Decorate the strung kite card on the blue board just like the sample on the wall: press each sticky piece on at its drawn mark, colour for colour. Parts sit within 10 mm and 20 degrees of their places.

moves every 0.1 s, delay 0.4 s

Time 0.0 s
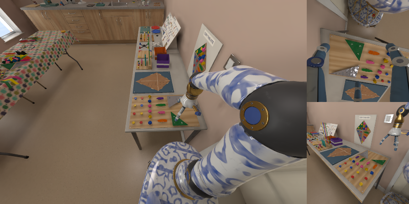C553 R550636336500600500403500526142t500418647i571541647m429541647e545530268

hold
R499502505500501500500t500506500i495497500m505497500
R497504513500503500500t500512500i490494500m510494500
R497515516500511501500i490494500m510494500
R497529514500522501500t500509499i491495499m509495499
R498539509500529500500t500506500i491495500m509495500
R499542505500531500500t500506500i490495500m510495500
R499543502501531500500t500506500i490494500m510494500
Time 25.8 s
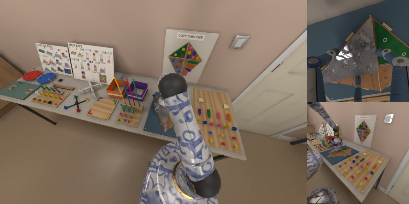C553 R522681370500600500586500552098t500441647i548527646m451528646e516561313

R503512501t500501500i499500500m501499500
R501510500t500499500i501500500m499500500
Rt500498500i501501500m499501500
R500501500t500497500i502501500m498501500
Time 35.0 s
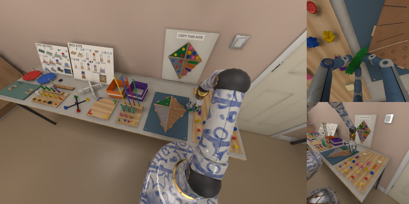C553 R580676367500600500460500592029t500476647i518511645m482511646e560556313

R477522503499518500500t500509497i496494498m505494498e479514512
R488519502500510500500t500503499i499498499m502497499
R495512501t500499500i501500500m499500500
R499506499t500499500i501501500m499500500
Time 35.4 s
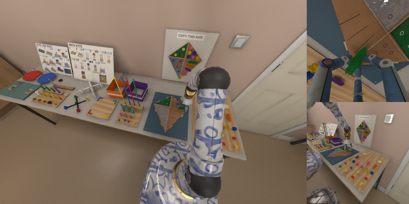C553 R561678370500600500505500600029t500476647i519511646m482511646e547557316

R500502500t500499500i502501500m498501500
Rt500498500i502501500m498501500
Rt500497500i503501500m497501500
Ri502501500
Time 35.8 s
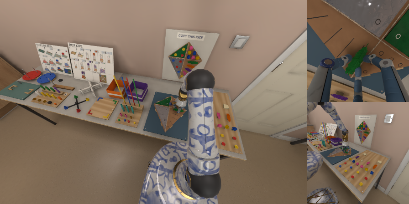C553 R555686371500600500523500597031t500474647i519511646m481512646e541562320

Rt500500499i502501500m498501500
Ri502501500
R500497499m499501500
R499494497m499500500
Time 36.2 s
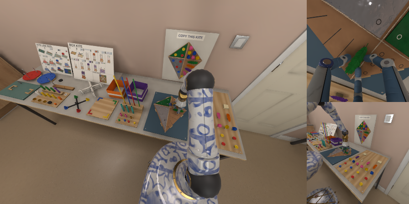C553 R555686371500600500522500597036t500472647i521513646m479513646e541562320

R496495492
R493498488m499500500
R494501490
R497503494
R499505498
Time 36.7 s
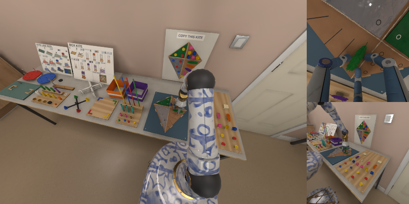C553 R554685371500600500522500597039t500472646i524514646m477514646e541561319

R499505499
hold
hold
Ri501500501m500500501
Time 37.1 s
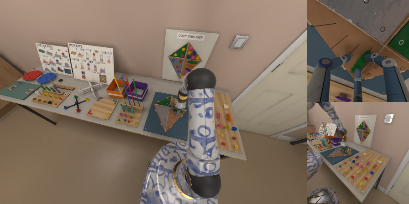C553 R552685367500600500522499597040t500472646i524514646m476514646e540559318

hold
R501501500t500497500i504502501m497502501
R504494499
R508485499499498500500i505502500m496503500
R520477497500491500500i502501500m498501500
R534473496500484500500
R548480493500478500500i499500500m500499500
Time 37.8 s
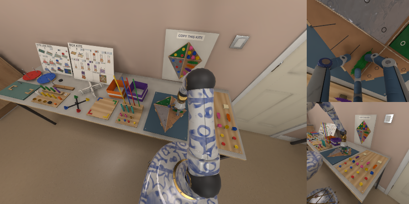C553 R552686367500600501522499597040t500472646i524514646m476514646e540559318

R557490493500475500500
R561497492500474500500
R563499492500473500500
R562500491500473500500
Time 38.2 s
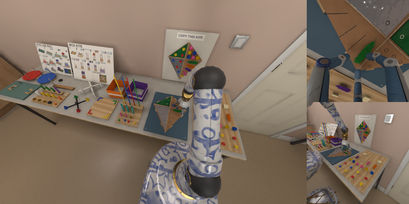C553 R561677366500600500510500600047t500469646i528516647m473516647e545554313

R561500491500473500500
R561500491500474499500
R562500492500474499500
R562500492500473500500e535516492
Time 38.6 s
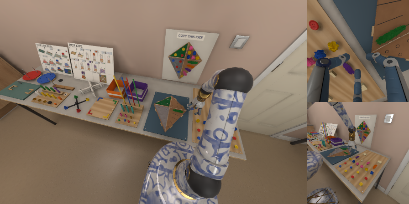C553 R587675362500600500471500596046t500469646i527516647m473515647e563554310

R562500491501473500500
R561500491501473499500
R561501491501474499500
R554504493501477499500
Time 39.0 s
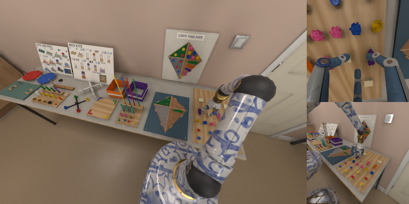C553 R614675358500600500436500577046t500469646i527516647m473515647e580559307

R546508494501480499500
R532511496500487499500
R518512497
R508507499500499499500
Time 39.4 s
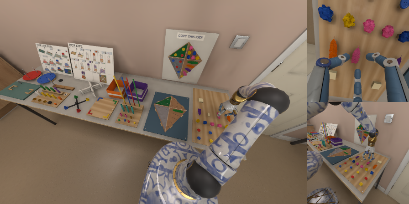C553 R640675354499600500411500545046t500469646i527516647m473515647e596568302

R502502500
hold
hold
R500508501501499500500
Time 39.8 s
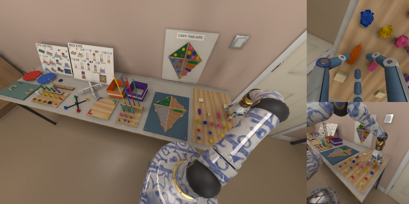C553 R655679352500600499404500527046t500469646i527516647m473515647e604579301

R501516501501498500500
R501517501500498500500
R500514501t500502500i497498500m503499500
R500508500t500505500i496497500m505498500
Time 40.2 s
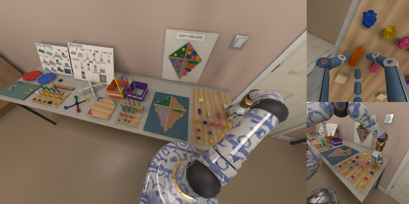C553 R656680352500600500404500526046t500469646i527516647m473515647e605579301

R500503500i496497500
Rt500505500i495497500m505498500
Rt500505500i495498500m504497500
Rt500499500i495498500m504497500
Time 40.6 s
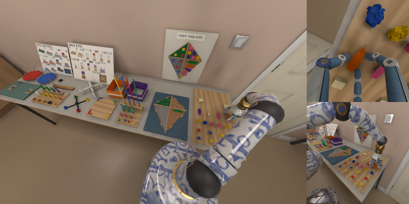C553 R656687352500600500403500524046t500469646i527515647m473515647e606584302

Rt500499500i495497500m505497500
Rt500502499i498499499m502499499
Rt500508498i496497498m505497498
Rt500511497i493495496m508495496
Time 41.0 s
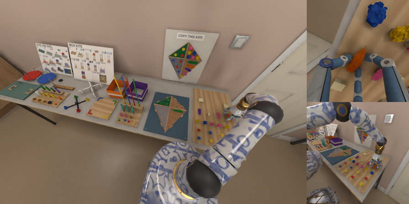C553 R656687352500600500403500524034t500474647i521512647m478513647e606584302

Rt500511496i491493495m510493495
hold
R500498500m507492496
R500492500
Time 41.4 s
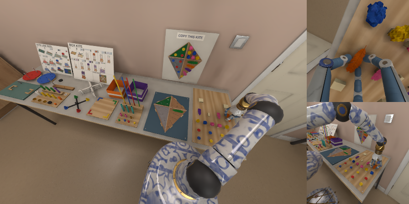C553 R656687352500600500403500524031t500474647i519511647m481512647e606584302

R500485500i494493497
R500484500
R500486500
R500492499m506491496
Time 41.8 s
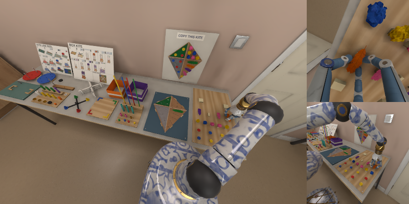C553 R656687352500600500403500524028t500476647i517511645m483512646e606584302

hold
hold
hold
R492493501500502500500
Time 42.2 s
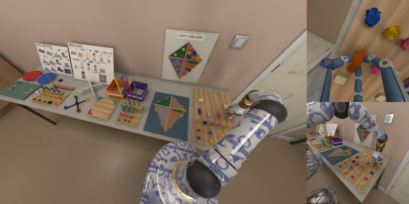C553 R656681352500600500403500524028t500475647i517511646m483512646e605581301

R482488502500506500500i495493497m506492496
R466488503500514500500
R453492504500522501500
R443495506499528501500
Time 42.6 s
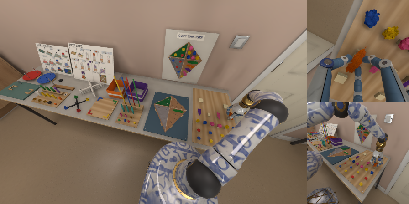C553 R656680352500600500403500524028t500475647i517510646m482511646e605580301

R438498506499531501500
R435500506499532500500i496493497m505492497
R436500505499532500500
R436499506500533501500e457484511
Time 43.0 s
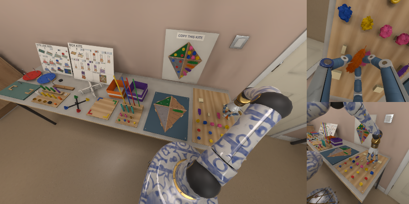C553 R642676354500600501410500543028t500475647i517510646m482510646e597569302

R436499506500533501500
R436500506499532501500
R436500506499532501500
R436500505499532501500t500511496i497493498m504492497
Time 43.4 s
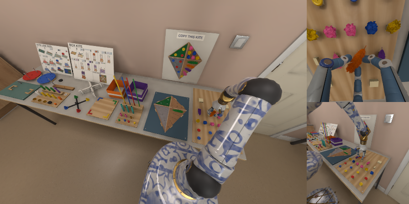C553 R615676356501600500440500580028t500475647i517510646m482510646e581559306

R436500505499532500500
R438504505500532500500
R441508506500530501500
R454516504500523501500
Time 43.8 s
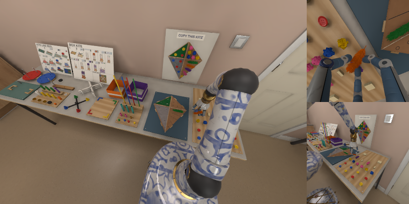C553 R587675359500600500484500599028t500475647i517510646m482510646e561553310

R469523503500515500500t500509497i497495498m504494498
R484521502500508500500t500503499i499498499m501498499
R494514500t500499500i501500500m499500500
R499507500t500499500i501501500m499501500
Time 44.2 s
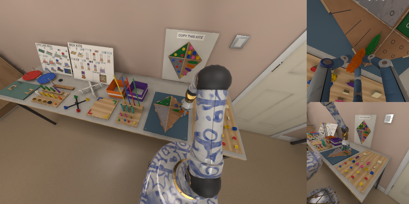C553 R560677362500600500531500595028t500475647i518510646m482510646e543552312

R500502500t500498500i502501500m498501500
Rt500498500i502501500m498501500
Ri503501500m497501500
hold
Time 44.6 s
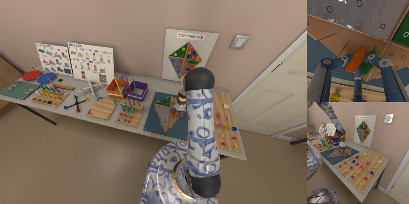C553 R551685362501600500545500589030t500473647i518510646m481511646e537557316

Rt500501499i504502500m497501500
R500499500m498501500
R499496499
R498494497i501501500
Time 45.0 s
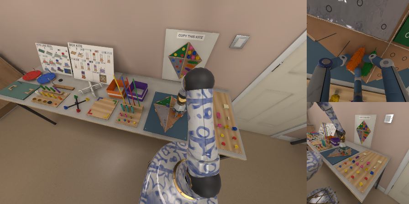C553 R551686362500600500545500589035t500471647i520511646m479512646e537558316

R493495493m499501500
R489499490
R491502492
R496504496
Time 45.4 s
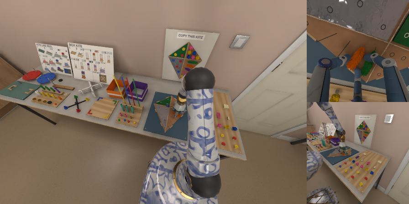C553 R551685362500600500545500589039t500472646i524513646m477513646e537557316

R499504498
R500504499
hold
Ri500501501
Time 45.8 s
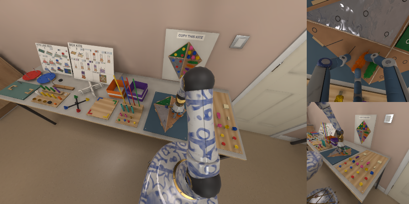C553 R547685359501600500545500590040t500472646i524513646m476514646e536555314

Rm500500501
hold
R501500500t500497501i503502501m497502501
R504493501500498500500i504503501
R508485502500494500500t500497500i505503500m496502500
R515479502500484501500i502501500m498501500
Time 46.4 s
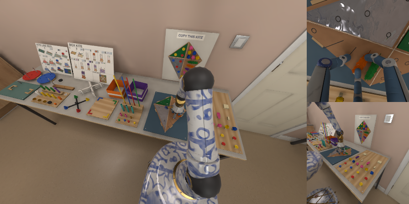C553 R547686359500600500544499590040t500472646i524514646m476514646e535556314

R521478503500474500500
R527482504500469500500i499499500
R530488505500468500500m501500500
R533494506500469500500
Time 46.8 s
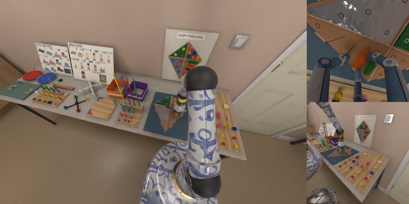C553 R550681359500600500538500593047t500469647i528516647m473516647e537554313

R534497506500469500500e523503502
R533499505500468500500
R533500505500468500500
R534500505500468499500
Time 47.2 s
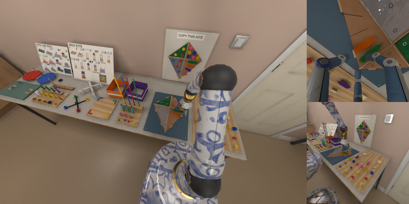C553 R562675361500600500493499600047t500469646i527515647m473516647e547550309

R533500506501469499500
R533501505501469500500
R533501505500468500500
R532505505500468500500
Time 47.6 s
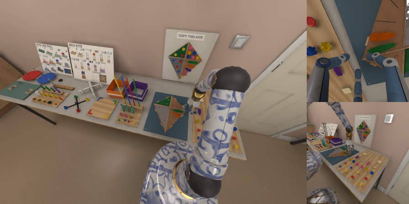C553 R576675363500600500448500585046t500469646i527515647m473516647e558552310

R530508505501470500500
R523510504501479500500
R515510502500488500500
R507507501500495499500
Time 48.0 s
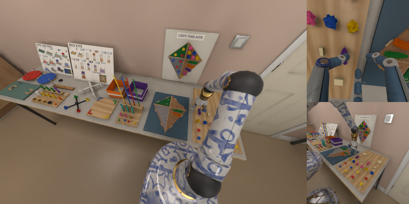C553 R590675365500600500414500552046t500469646i527515647m473516647e569556310

hold
hold
hold
R500508500500499500500
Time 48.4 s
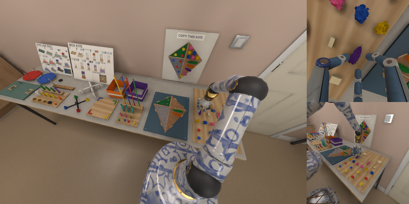C553 R599679367499600499403500526046t500469646i527515647m473516647e578562310

R500516500500498500500
R501518500
R501514500t500502500i497498500m502498500
R500508500t500504500i495497500m504497500
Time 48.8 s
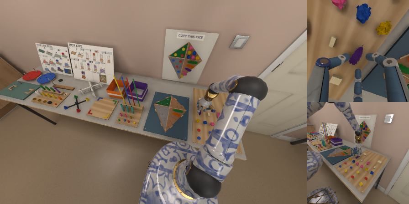C553 R600680367500600500403500526046t500469646i527515647m473516647e578562311

Rt500504500m504497500
Rt500504500i495497500m504497500
Rt500504500i495497500m505497500
Rt500504500i495497500
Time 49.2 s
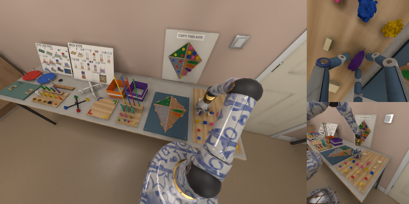C553 R600687367500600500403500524044t500469646i526515647m474515647e580566313

Rt500504500i499500499m501500499
Rt500502499i495498498m504498498
Rt500505498i491495496m508495497
Rt500508496i487492494m512492495
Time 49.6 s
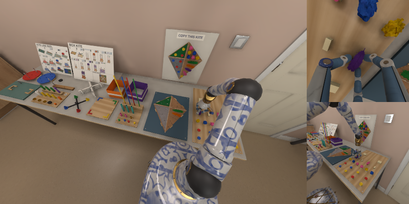C553 R600687367500600500403500524034t500474646i521512647m478512647e580567313

Ri491493496m510493496
Rt500510496i495494497m508493496
R500499500i498494499m505493497
R500492500i499494499m505492497
R500485500
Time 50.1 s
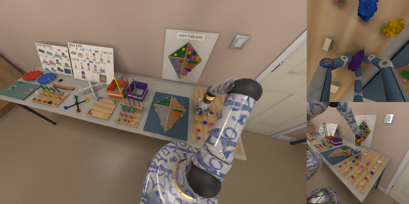C553 R600687367500600500403500524027t500475646i515511645m483511646e580567313

R500484499i498493498m504491497
R500486499
R500492500
Ri500493499m504491497
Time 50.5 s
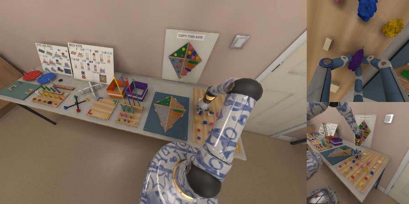C553 R600686367500600500403500524025t500475646i514510645m484511645e580566313

hold
hold
R493493498500506500500i501494499m503490497
R485488496500514500500
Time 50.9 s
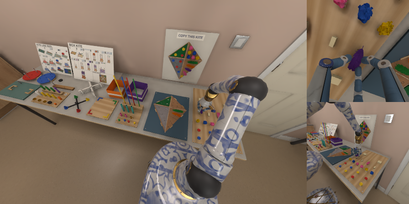C553 R600680367500600500403500524025t500474646i514509645m484511646e579562311

R478488494500523500500
R474492493500530501500
R471496493500533501500
R470498493499533500500
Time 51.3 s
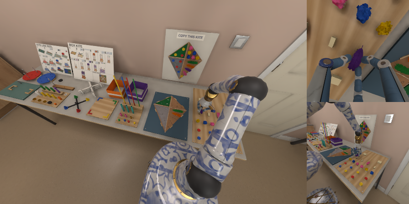C553 R598679366500600500404500528026t500474647i514509645m483511646e578561310

R470499493499532500500
R470499492499532500500
R471499492500533500500
R471500492500533501500
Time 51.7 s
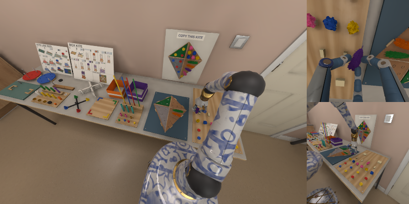C553 R588676364500600501423499564027t500474647i515508646m482510646e569555309

R471500492500533501500
R471500492499533500500
R471501492499532500500
R471503492500532500500e472498499
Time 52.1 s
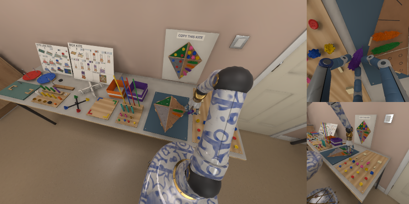C553 R575675360500600500463500593027t500474647i515508646m482510646e557552309

R472506493500533500500e472501500
R472510493499533500500e475504502
R477516494499529501500e480508506
R482520495500523501500t500509497i500496499m505493497e484510509
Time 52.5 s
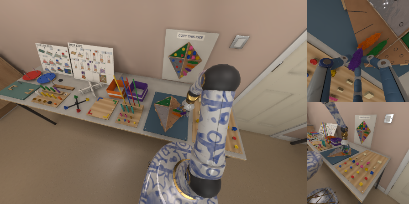C553 R562676357500600500512500599027t500474647i515508646m482510646e547549308

R489518497500514500500t500503499i500499500m502497499e491509509
R495513498t500499500i501500500m499500500
Rt500499500i501501500m499500500
R500502500t500499500i502501500m498500500
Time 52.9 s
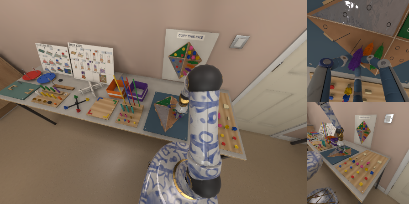C553 R551680354500600500556500583027t500474647i515508646m482510646e536551310

R500500500t500498500i503502500m498501500
Rm498501499
Rt500498499
Rt500500499i505503501m497501500
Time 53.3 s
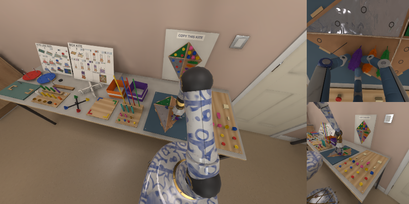C553 R548686353500600500566500575030t500472647i516508646m480512647e533554313

R500499500t500502500i505503501
R499497499
R497494498i503502500m499501500
R491495494t500501500
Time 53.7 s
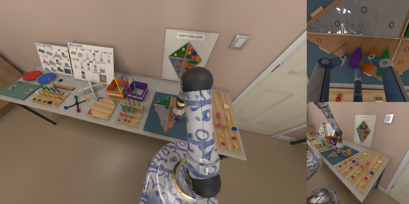C553 R548686353500600500566500576035t500470647i518510646m478513646e534554313

R486498491
R489502493
R495504496
R498505498
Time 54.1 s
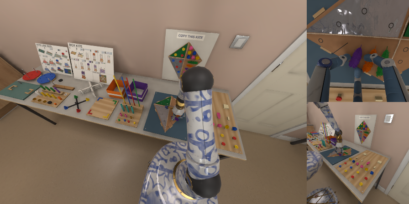C553 R547685353500600500565500576039t500471647i523513647m476513646e533553312

R499504499
R500502500
hold
Rm500500501
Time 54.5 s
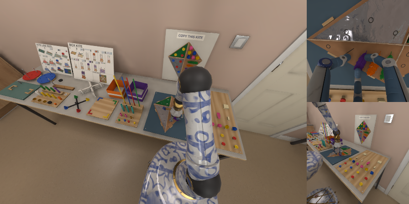C553 R543685350500600500565500576040t500472647i524513646m476514646e531553310

Ri501501501
R501500500t500497500i503503501m497502501
R505492501500499500500i504503501m496502501
R511483501500496500500i504503501
R523476502500486500500i502501500m498501500
R535474503500475500500
R545482504500469500500i499499500
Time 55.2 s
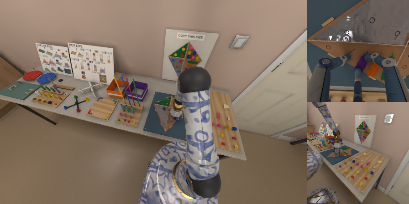C553 R542686350500600500565500576040t500471647i524514646m476514646e531553311

R551491504500467500500i499499500m501500500
R554498504500467500500
R555500505500467500500
R554500505500467500500
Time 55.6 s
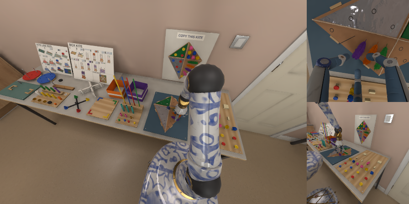C553 R552677351500600500548500587047t500469647i528516647m473516647e538548306

R554500504501466500500
R554500504501466500500
R554500504501466499500
R553500504501467499500
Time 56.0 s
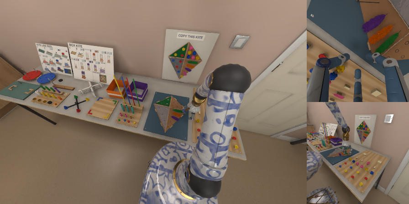C553 R575675353500600500501500600046t500469647i527515647m473516647e554548306

R554500504501467499500
R554500504501466499500e533518497
R553500505501467500500
R551504504501469500500
